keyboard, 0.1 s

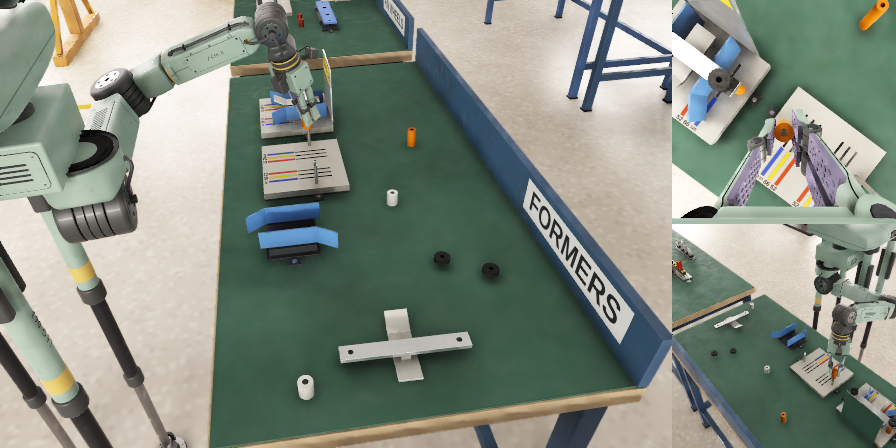R -93 579 1148, 22 95 22, 70 1 -71, 19. Base. Camera 687, -2 63 78, 100 4 0

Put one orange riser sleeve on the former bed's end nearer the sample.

> f2 x8
